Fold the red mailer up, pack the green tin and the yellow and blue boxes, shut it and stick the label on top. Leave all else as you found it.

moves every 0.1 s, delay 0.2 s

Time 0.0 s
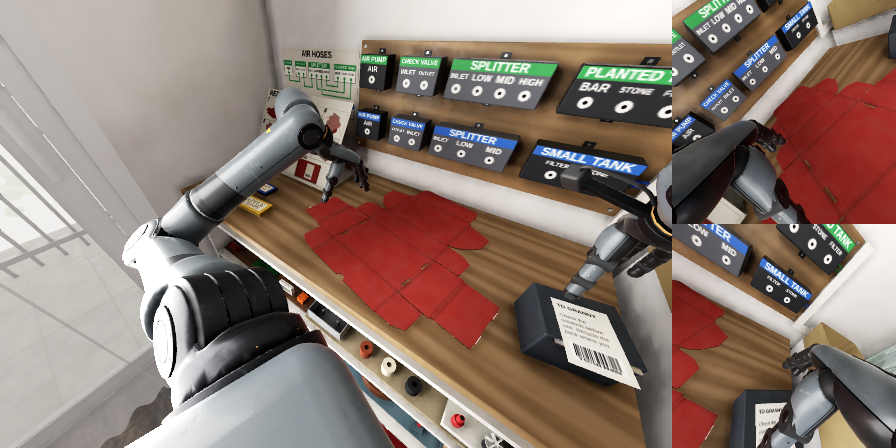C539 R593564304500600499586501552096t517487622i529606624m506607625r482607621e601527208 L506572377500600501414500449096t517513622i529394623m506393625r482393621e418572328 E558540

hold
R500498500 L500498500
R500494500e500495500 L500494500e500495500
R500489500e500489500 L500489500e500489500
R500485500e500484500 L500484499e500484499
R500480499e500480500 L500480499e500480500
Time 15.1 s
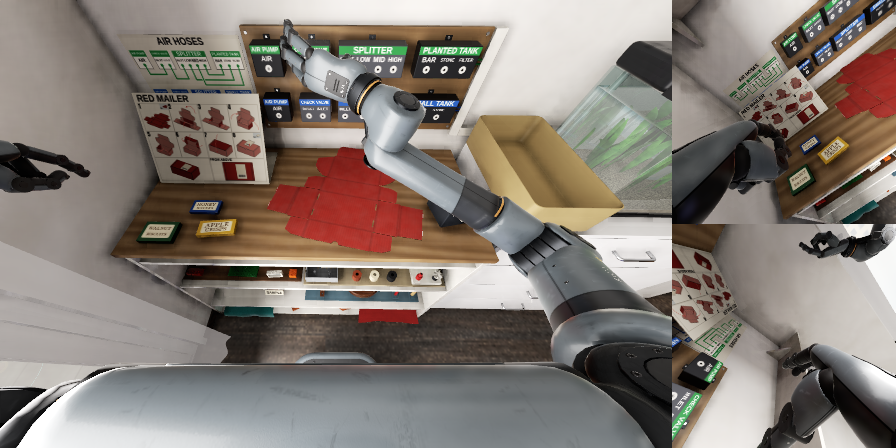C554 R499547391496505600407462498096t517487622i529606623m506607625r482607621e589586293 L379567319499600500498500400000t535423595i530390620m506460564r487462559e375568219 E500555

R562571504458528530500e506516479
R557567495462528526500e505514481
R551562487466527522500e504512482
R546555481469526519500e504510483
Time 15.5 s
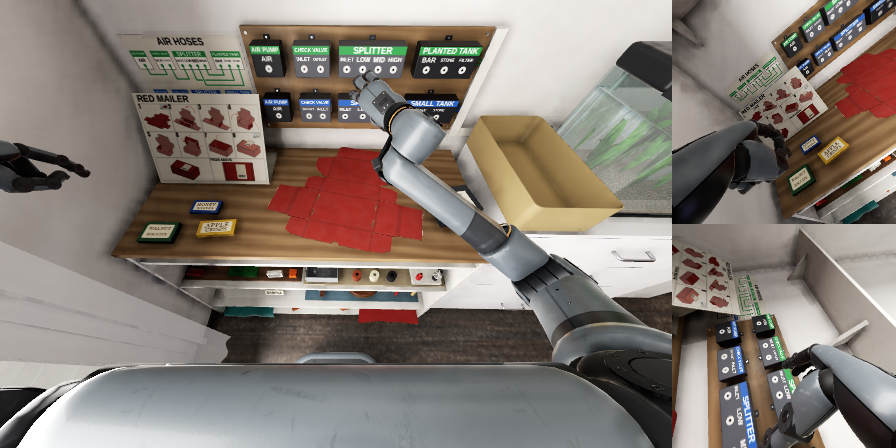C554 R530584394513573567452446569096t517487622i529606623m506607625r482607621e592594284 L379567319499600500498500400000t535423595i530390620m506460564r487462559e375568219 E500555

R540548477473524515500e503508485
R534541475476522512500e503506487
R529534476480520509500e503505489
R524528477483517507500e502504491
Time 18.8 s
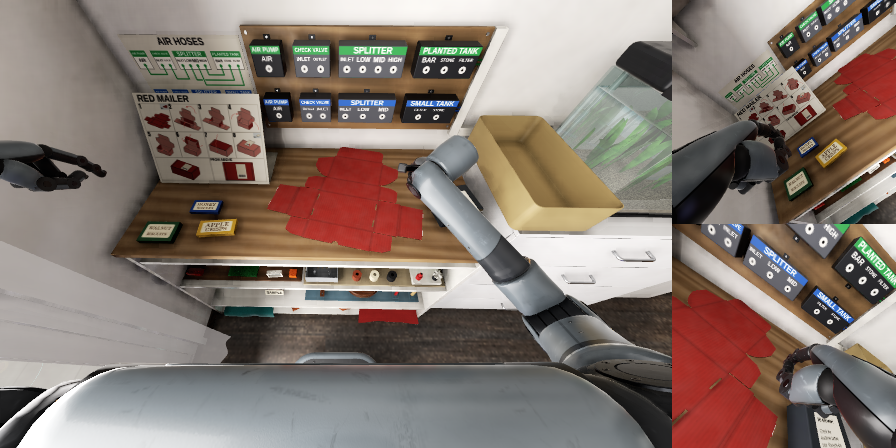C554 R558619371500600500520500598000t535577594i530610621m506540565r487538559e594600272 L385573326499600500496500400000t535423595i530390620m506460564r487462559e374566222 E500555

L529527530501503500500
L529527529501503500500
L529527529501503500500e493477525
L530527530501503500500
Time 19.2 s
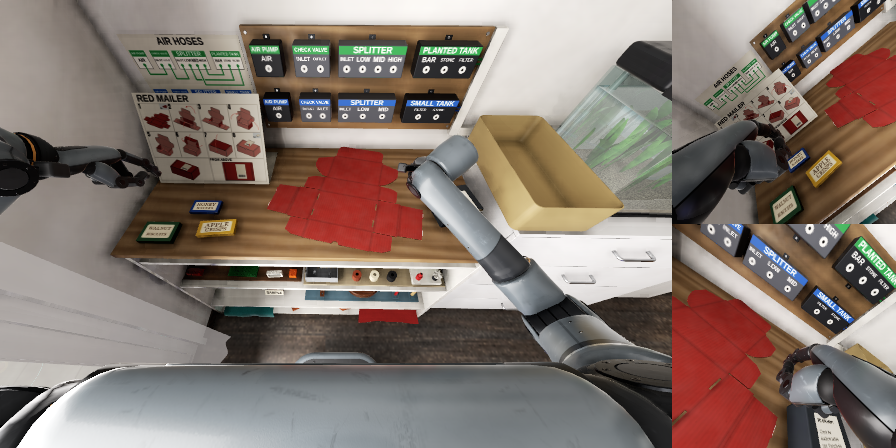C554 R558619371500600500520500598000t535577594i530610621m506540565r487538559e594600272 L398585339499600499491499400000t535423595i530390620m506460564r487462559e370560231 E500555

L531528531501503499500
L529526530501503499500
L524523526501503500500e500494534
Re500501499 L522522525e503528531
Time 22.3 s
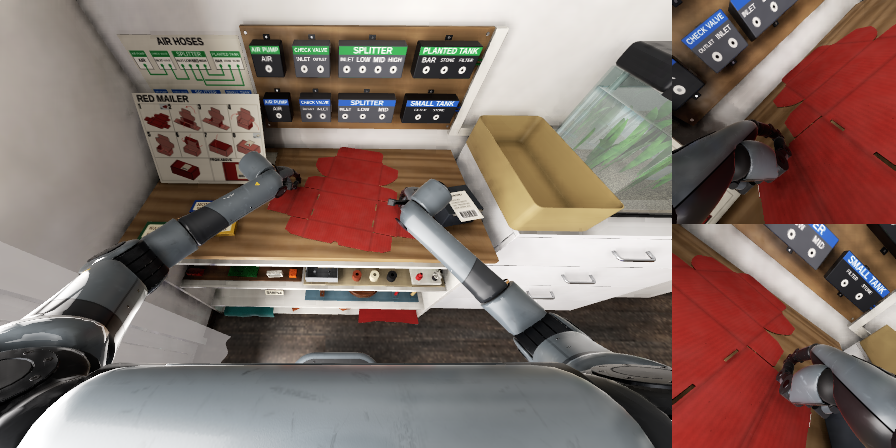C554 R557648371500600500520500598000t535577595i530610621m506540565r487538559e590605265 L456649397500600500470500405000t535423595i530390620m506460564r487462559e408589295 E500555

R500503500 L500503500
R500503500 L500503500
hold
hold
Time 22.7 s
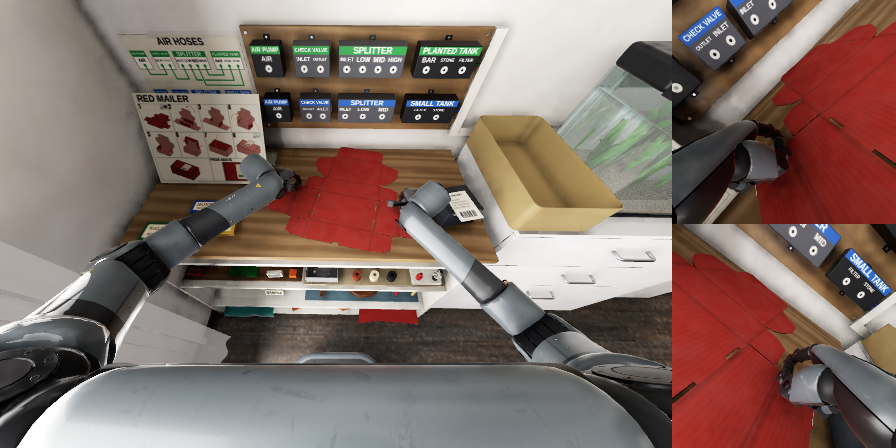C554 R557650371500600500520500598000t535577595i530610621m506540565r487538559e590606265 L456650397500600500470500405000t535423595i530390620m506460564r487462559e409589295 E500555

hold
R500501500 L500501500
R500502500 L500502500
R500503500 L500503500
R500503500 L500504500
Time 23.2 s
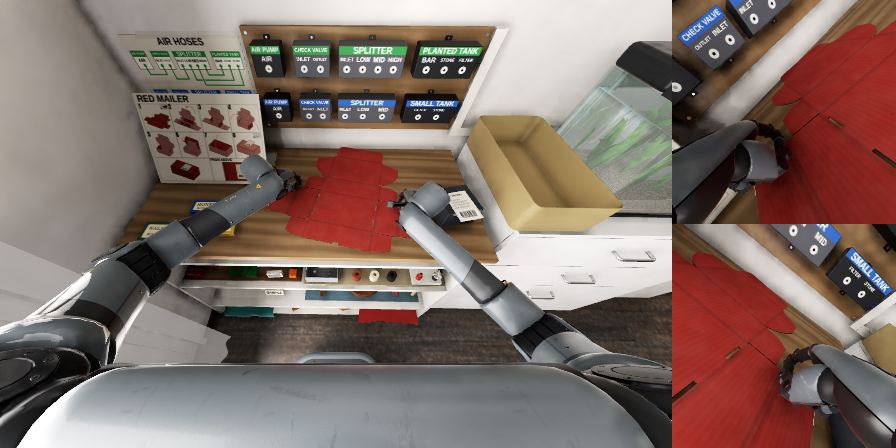C554 R557650371500600500520500598000t535577595i530610621m506540565r487538559e590606265 L456650397500600500470500405000t535423595i530390620m506460564r487462559e409589295 E500555

R500504500 Li500501501
R500504500
Ri500501499
Li500501500
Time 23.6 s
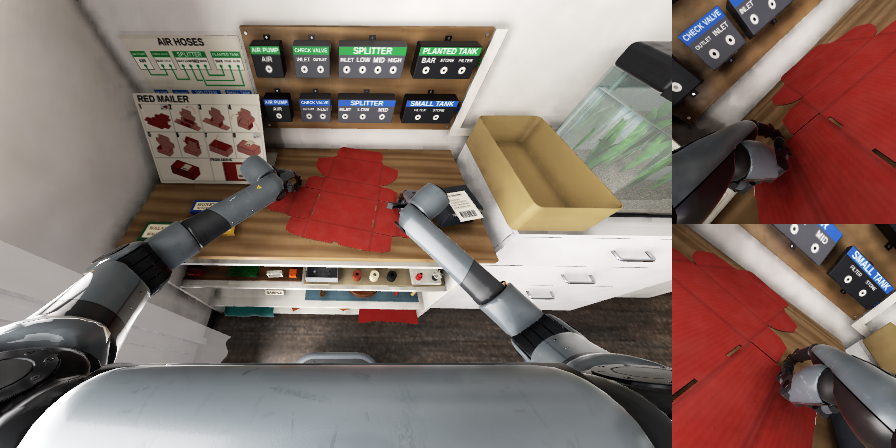C554 R558652372500600501520499598000t535577595i530610621m506540565r487538559e590606265 L457651397500600501470501405000t535423595i530389621m506460564r487462559e409590295 E500555

R500502501
Ri500499500
hold
R500502501 Li500502501
R500503501i500498501 L500504500
hold
R500504500
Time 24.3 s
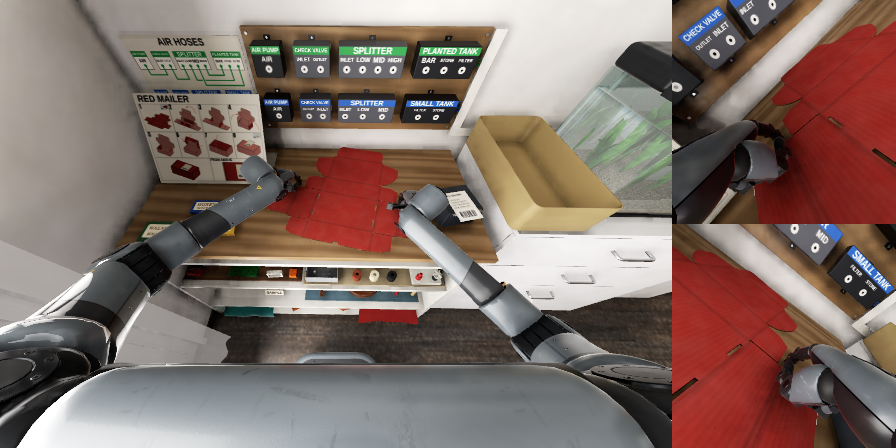C554 R558652372500600501520499598000t535577595i530611620m506540565r487538559e590606265 L457651398500600501470501405000t535423595i530389620m506460564r487462559e409590295 E500555

hold
Ri500498501 L500505500
hold
Li500503501
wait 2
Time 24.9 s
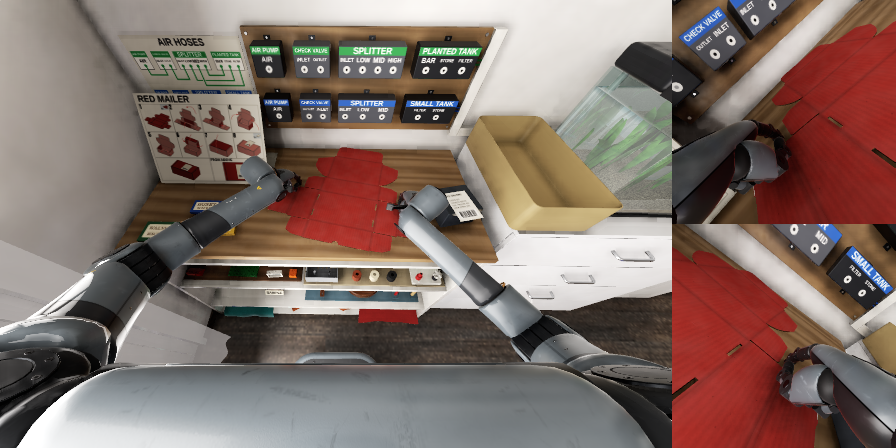C554 R557652372500600502520498598000t535577595i530611620m506540565r487538559e590606265 L457651398501600502470502405000t535423595i530389620m506460564r487462559e409590295 E500555

R499505499497500500500i500497501 L500505498497500501500
R497506496 L501505495496500501500
R496506495497500501500i500496502 L501505494
R495505494 L501505493i499506502
R496505494i499493503 L500505491
R497505493498498500500 L499505489498499501500i499507503
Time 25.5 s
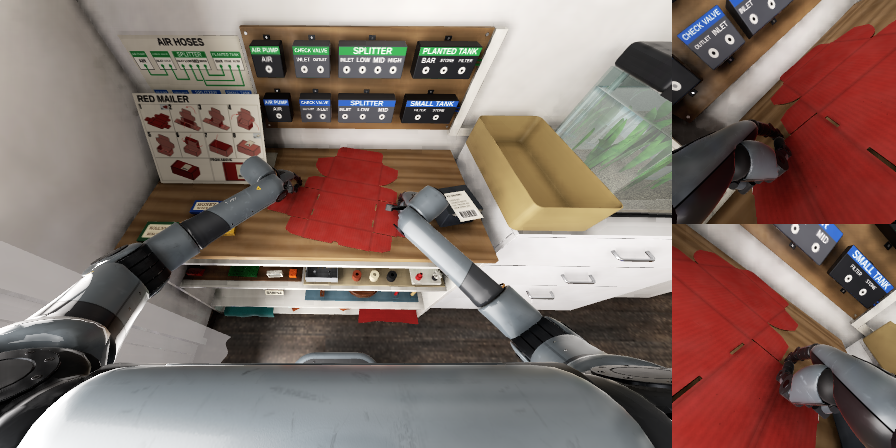C554 R557652370500600501520499598000t535577595i530614619m506540565r487538559e589607264 L457651396500600500470500405000t535423595i530387619m506460564r487462559e408590294 E500555

R498505490498497500500 L496505483498498501500i499508503
R497505487497497500500i499492503 L494504476497497501500
R497505483497496500500i499491504 L493504470497496501500i499509503
R496505480497495499500i499490504 L492504465498496501500i499509503
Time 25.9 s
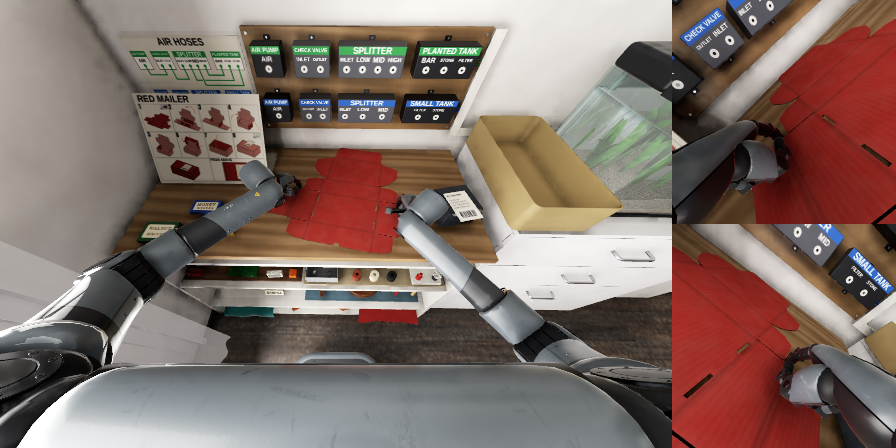C554 R555652367499600501518499598000t535577595i530614619m506540565r487538559e590607261 L456651390500600500472501404000t535423595i530387619m506460564r487462559e403592288 E500555

R496505478497495499500 L492504461498495501500i499509503
R495505477497495500500i499491503 L492504460497495501500i499509503
R495505477497494500500i499491503 L492504459497495501500
R494505477497494500500i499491503 L492504459498495501500e483499471
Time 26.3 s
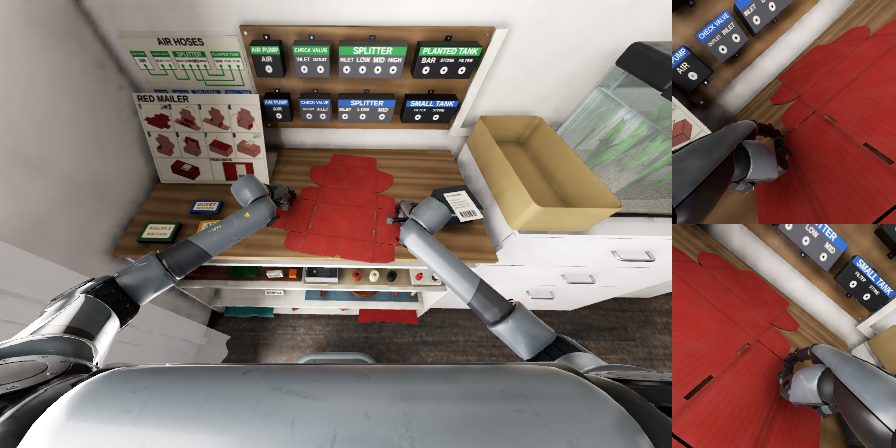C554 R553652359500600501511499599000t535577595i530613620m506540565r487538559e593607254 L453650375500600500479501402000t535423595i530390620m506460564r487462559e395594276 E500555

R494505478497494500500i499490503 L492504460498495501500
R495505479497495500500i499489503 L493504463497495501500
R495506482497496500500 L494504468497495501500
R496506484497496500500 L495504473497496501500i499506502
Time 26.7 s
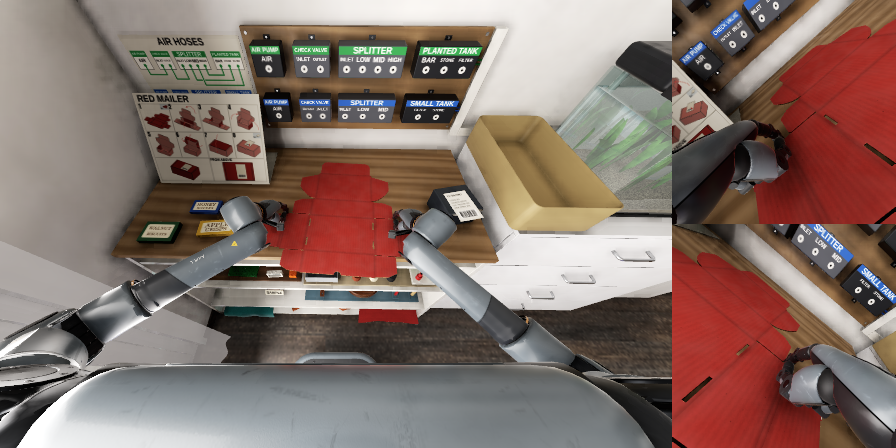C554 R551652350500600501503499600000t535577595i530611620m506540565r487538559e596606247 L449650358500600501486501401000t535423595i529391621m506460564r487462559e388594262 E500555

R497506488497497500500 L497504481
R498506492497498499500i499491503 L497504487498499501500i500505502
L498504493
hold
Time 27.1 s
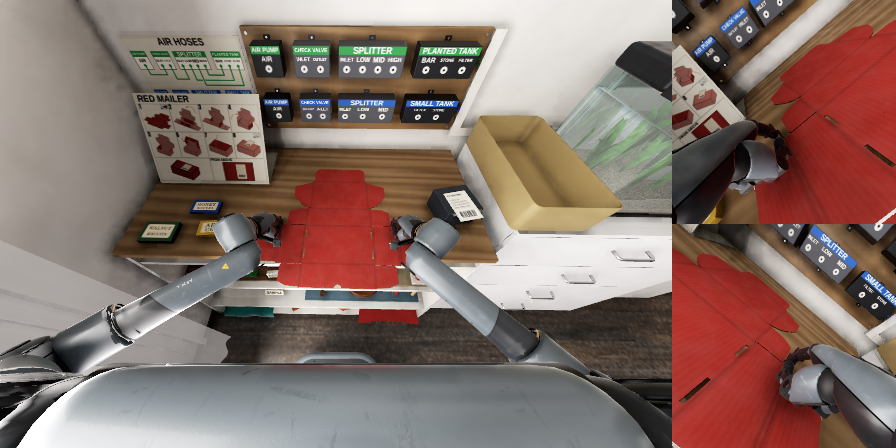C554 R550652345499600501499499600000t535577595i529610620m506540565r487538559e597605243 L448650348500600500491500400000t535423595i529391621m506460564r487462559e386593255 E500555

R500506497497499500500
hold
hold
R501495500499499499500e505496503 L494498504499506500500
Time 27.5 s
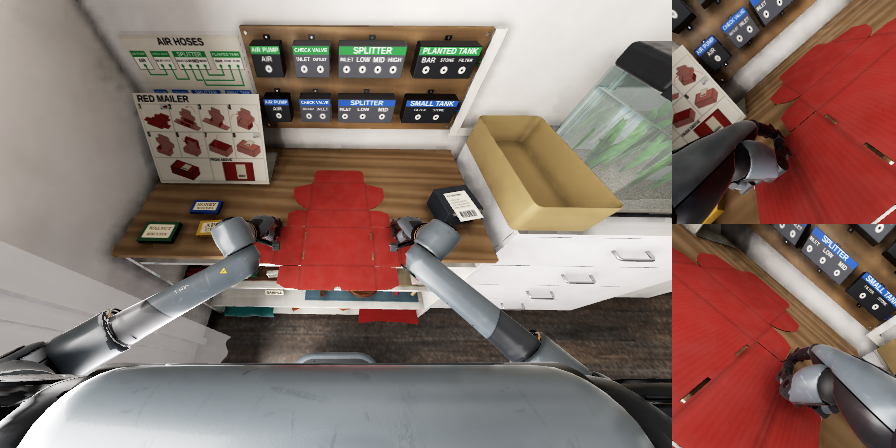C554 R549652344499600501498499600000t535577595i530610620m506540565r487538559e598605243 L447650347500600500491500400000t535423595i530390621m506460564r487462559e386593255 E500555

R502486502502498500500e508493501 L488492509500513499500
R499481500504498500500i500496501 L486487512501516499500
R492482492505498500500i501506498 L488485511501516498500i500497499
R481489484506498501500i501508497 L489488512502516498500i501495498
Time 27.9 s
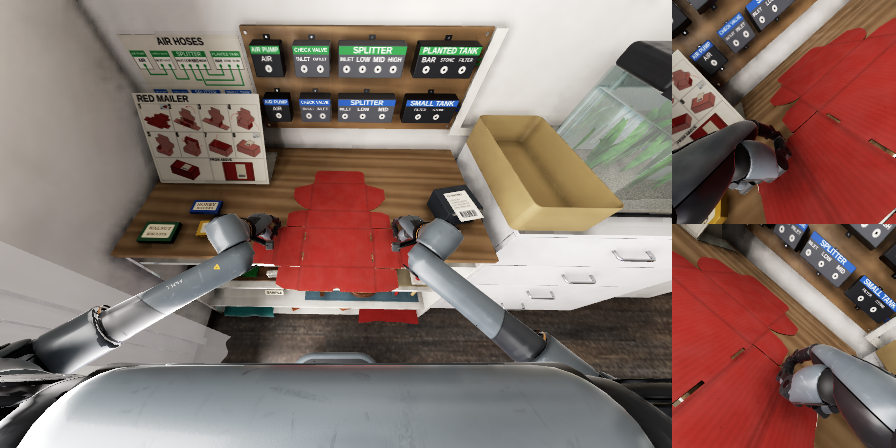C554 R550648345499600504497496600000t535577595i529601623m506540565r487538559e600603242 L444648349500600501479501402000t535423595i529396623m506460564r487462559e381586256 E500555

R471496478507498501500i501507498 L488492515502516498500i501495498
R464501476509497501500 L488496518502516498500
R461503475509497501500 L488498521502516498500
R461504475509497501500 L489501522502515498500
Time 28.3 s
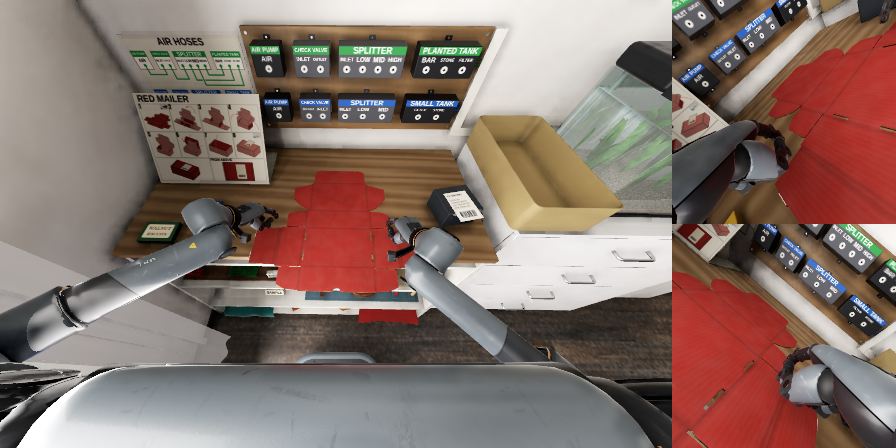C554 R540644338498599514494486599000t535577595i529609621m506540565r487538559e595606233 L439644356503600503455504411000t535423595i529391621m506460564r487462559e377575262 E500555

R462505476509497501500e482507479 L489502524502515498500
R465508479508497501500 L489502524502516499500
R470513483507498501500 L490502525502516499500
R477521490507498501500 L491503525502515498500
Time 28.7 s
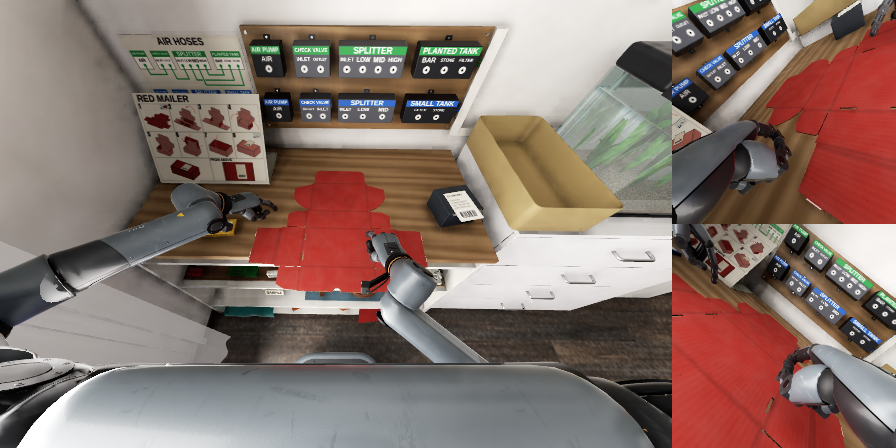C554 R521646327496596529489471595000t535577595i529610621m506540565r487538559e587610224 L434644367507600505433508426000t535423595i529390621m506460564r487462559e378569272 E500555

R484526496506498501500 L493502524502515498500
R491518499503498501500 L497501514502510499500
R498506500501499501500 Le503501505
hold
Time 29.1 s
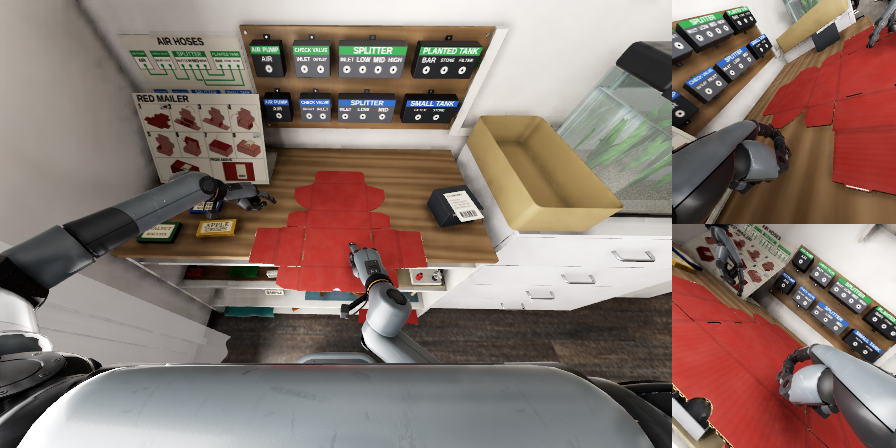C554 R514654324495593536487464592000t535577595i529610621m506540565r487538559e581611220 L431645377510599506421512440000t535423595i529390621m506460564r487462559e383572281 E500555

R501500499 L500499499500500500500
hold
hold
hold
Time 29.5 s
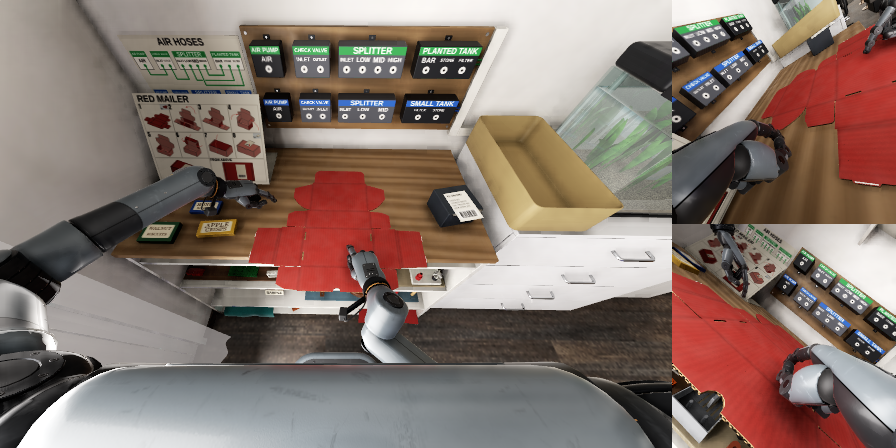C554 R514655325494593537487463592000t535577595i529610621m506540565r487538559e581611220 L431645377510599507420512441000t535423595i529390621m506460564r487462559e383572281 E500555

hold
L500500500t502499500i500498499m500500501
Lt509495499i501490495m500503514r500502507
Lt517488494i502478487m500480550r500495537
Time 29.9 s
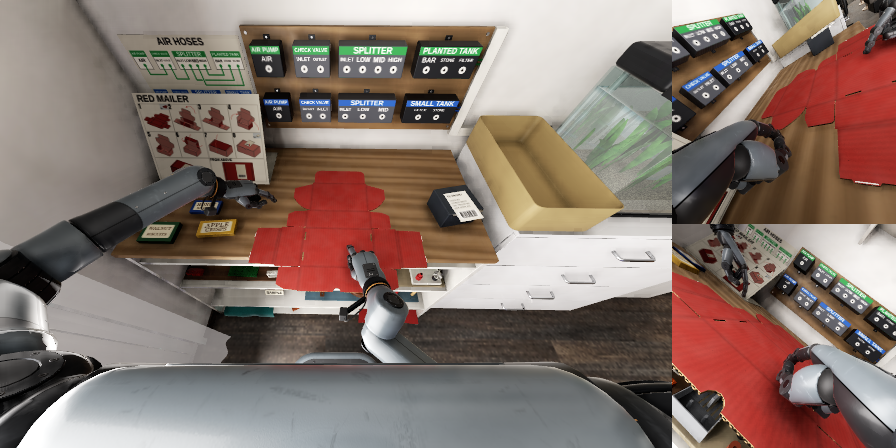C554 R514655324494593536487463592000t535577595i529610621m506540565r487538559e581611220 L431645377510599506420512441000t535423595i529390621m506460564r487462559e383572281 E500555

Lt520482487i503475483m500426557r497452560
Lt511479481i502482486m500392525r492404538
Lt505486485i501491492m500412492r491405504
Lt501493492i501494494
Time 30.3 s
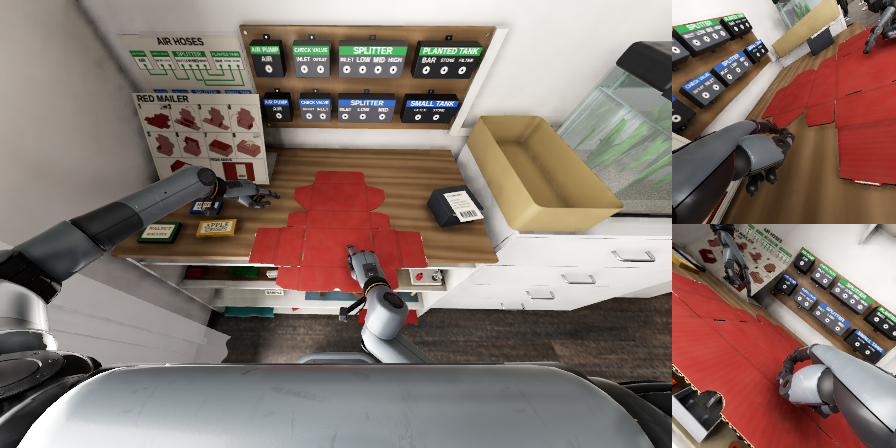C554 R514655324494593536487463592000t535577595i529610621m506540565r487538559e581611219 L431645377510599506420512441000t557409587i532367606m506419626r486441613e383572281 E500555

Lt498497498i501495494
Lt498498498m500492492r499491492
R500503500 Lt499499499r499494494
R500508499 Lm500495495r499495495
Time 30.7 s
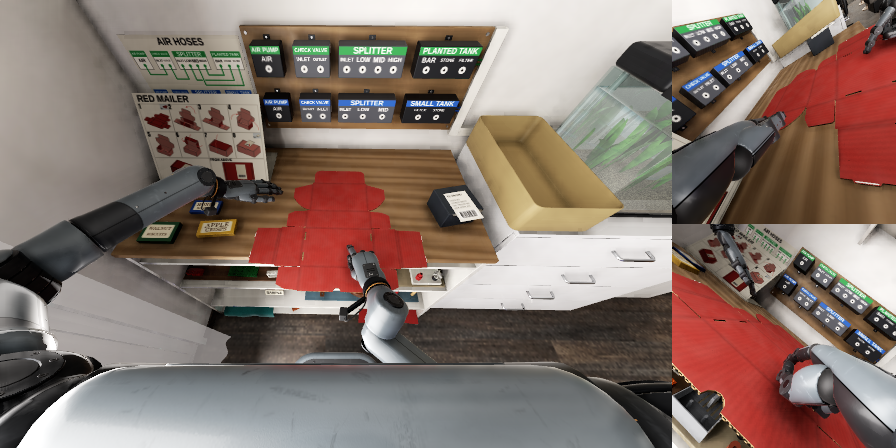C554 R514655324494593536487463592000t535577595i529610621m506540565r487538559e581611219 L431645377511599506420512441025t558398575i533358598m506354608r479362603e383572281 E500555

R500509499 Lt501500500
hold
R501503501504500500500
R501505502510500500500e497500493
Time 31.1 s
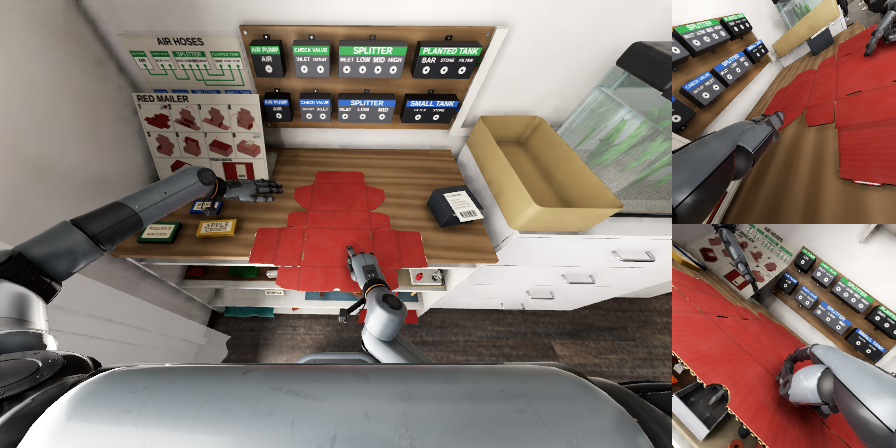C554 R514657324494593537487463592000t535577594i530611620m506540565r487538559e580611219 L431645377510599506420512441028t558397574i533357596m506347601r478356597e383572281 E500555

R500506501515500499500e498499493 L506509500
R500507500517500499500 L517522499501502499500
R500507500513500500500 L526528501501503498500
R500505501t501498503 L530522506501503498500
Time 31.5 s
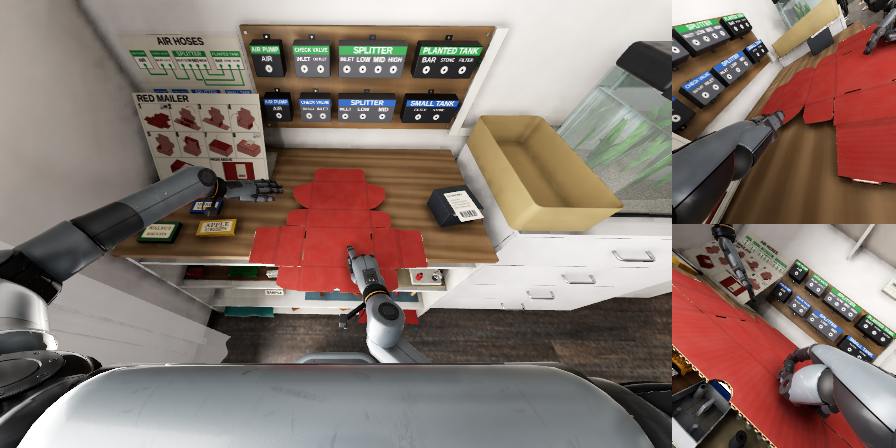C554 R514657325495585552487448584000t535579593i530610621m506540565r487538559e580611217 L433648377511599507420513442028t558397574i533357596m506347601r478356597e385575282 E500555

Rt501497503 L533512511502504498500
Rt501497503 L534506514502504498500e520508519
L536504516501504498500
Rt500497503 L537503517502504499500t504501500
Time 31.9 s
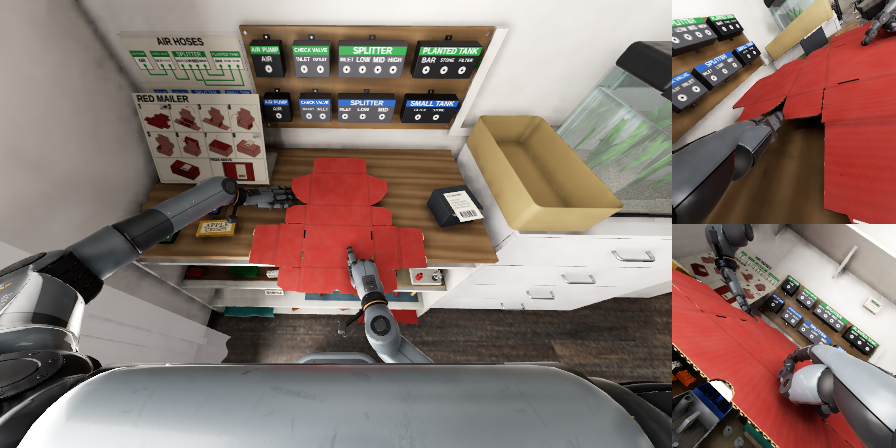C554 R514658326495580559487441579000t535579593i530610621m506540565r487538559e581611218 L446656380515599508417516446027t555396574i533357596m506347601r478356597e394581288 E500555

R500502500496500500500 L529502513502503499500
R500501500490500499500 L513500506t501500500
R500500500485500499500i500497501 Lt501500500
R500500500483500500500i500495502 Lt500500499
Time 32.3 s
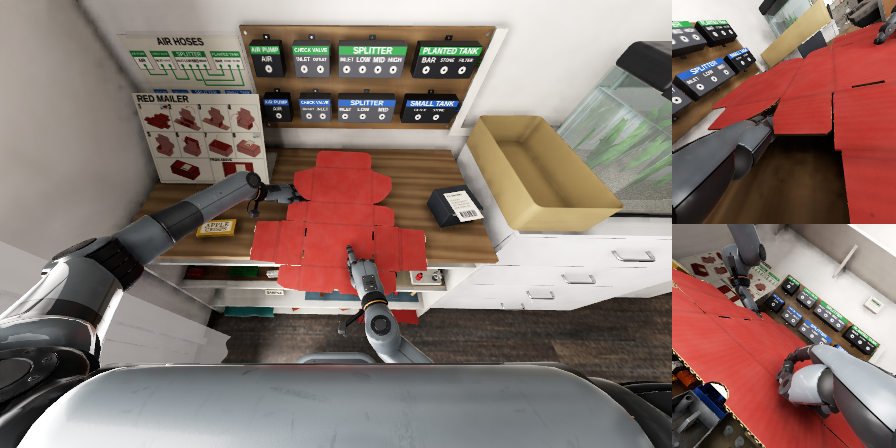C554 R513658325494582556487443582000t536577595i530613619m506540565r487538559e578611216 L459658386517598508415519451028t559397574i533357596m506347601r478356597e401583294 E500555

R500502500483500499500t500501499i499494502 Lt501500500
R501505500483500498500 Lt499500500
R500506500483500497500
R500507500484499496500t500501499i499494503
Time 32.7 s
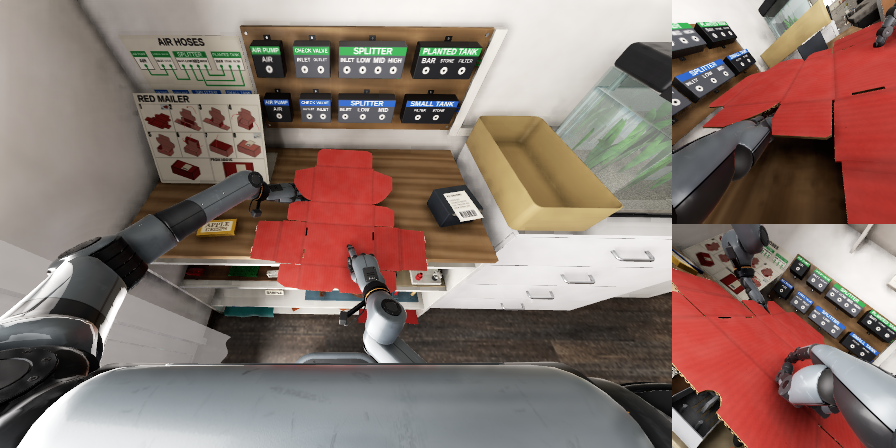C554 R514656325494592538488461591000t536576596i530614619m506540565r487538559e576612217 L460657386517598509415519451029t560398574i533357596m506347601r478356597e402584295 E500555

R500508500487499497500 Lt498499500
Ri499492504 Lt497499500
Ri499490504 Lt499499500
Ri499489505 Lt502501500
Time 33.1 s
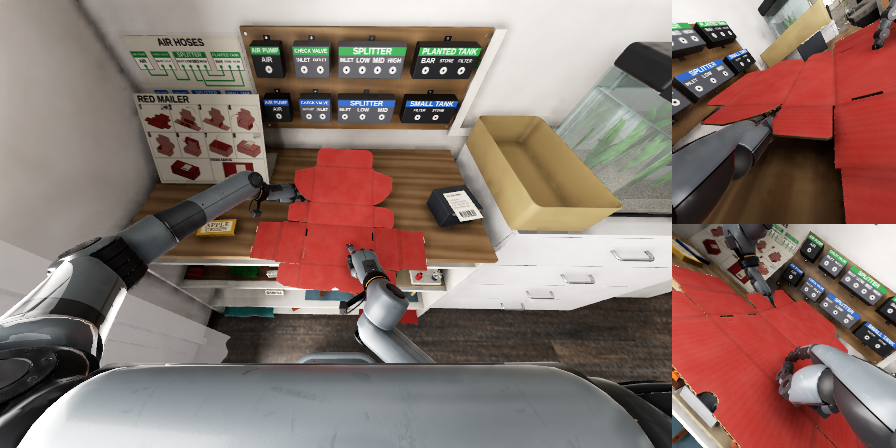C554 R514655324494597526487474596000t536577595i530616618m506540565r487538559e577613221 L460657386517598509415519450028t558397574i533357596m506347601r478356597e402584295 E500555

Ri499488505 Lt502501500
Ri499488505 L500491502500503500500t503501500
Ri499486505 L499476503499508501500t503501500
Ri498485505 L499464502499512503500t503501500
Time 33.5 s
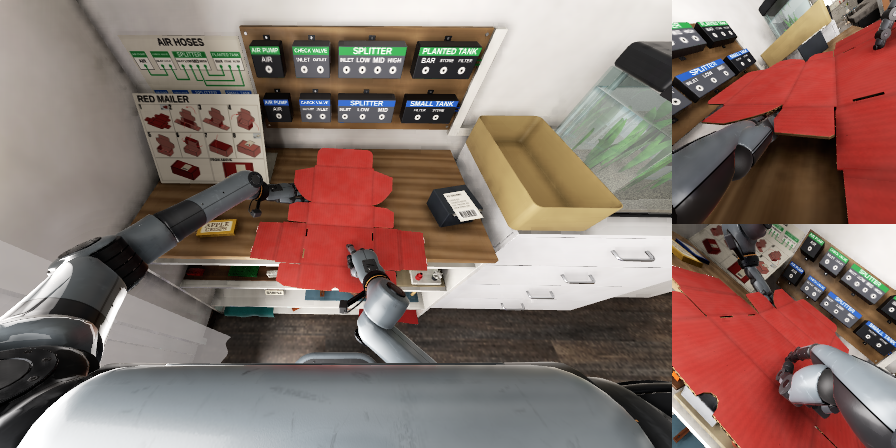C554 R514655324494596526487474596000t536577595i530615619m506540565r487538559e577613221 L460657386517598508415519451027t555396574i533357596m506347601r478356597e402583295 E500555

Ri498484505 L500461498498513503500
L500463494498514503500
Ri498484505 L500466491498515503500e495482508
Ri498484505 L501470488498517503500e496482507
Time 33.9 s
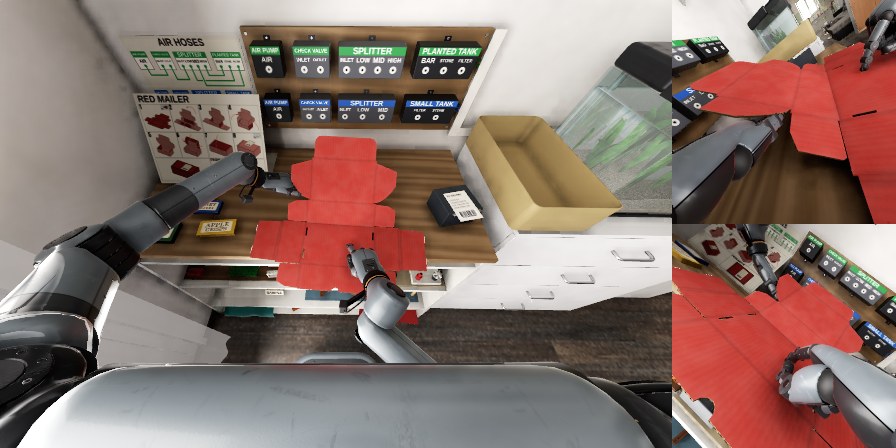C554 R514655325494596526487473595000t536577595i530614619m506540565r487538559e577613221 L459642385514599505407515466028t557397574i533357596m506347601r478356597e399576298 E500555

Ri498485505 L502473485498518503500t503501499
Ri498484505 L503478482498516503500
L504481479499515503500
L502487474499512502500
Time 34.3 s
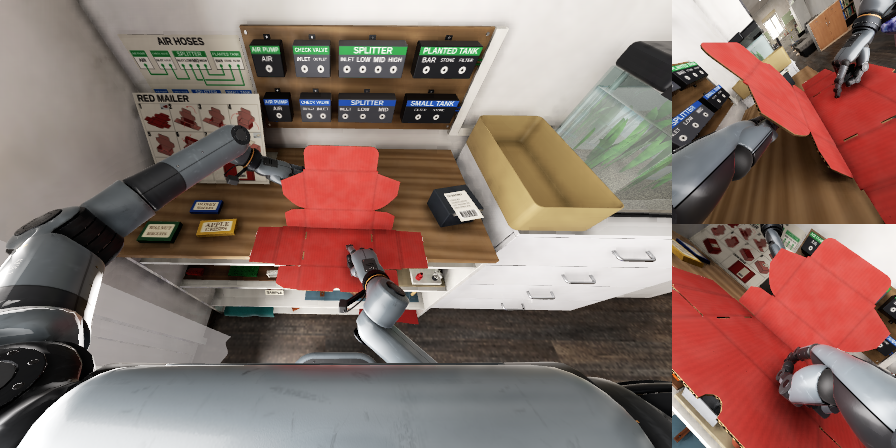C554 R513655325494597525486474596000t536577595i530611620m506540565r487538559e577613221 L460629379509600500401509491028t557396574i533357596m506347601r478356597e397569300 E500555

L501492469499508501500t504501500
L500498466499504501500t504501500
Ri498484505 L500503466500503500500t502500500
L500509466500503499500e483496481
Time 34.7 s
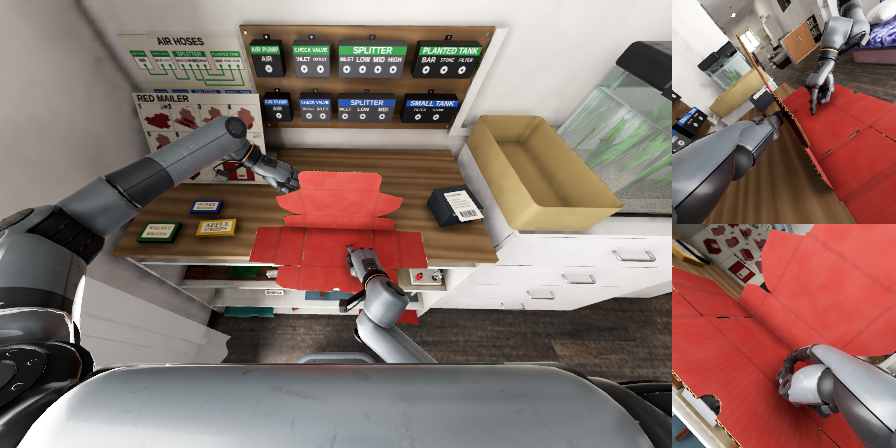C554 R513655325494597525486474596000t536577595i530611620m506540565r487538559e577613221 L460623366506600498400506506028t559397574i533357596m506347601r478356597e390567294 E500555

L500513467499503499500t502501500
L500517469499503500500t501501500
L499521470
L500518477t501501501
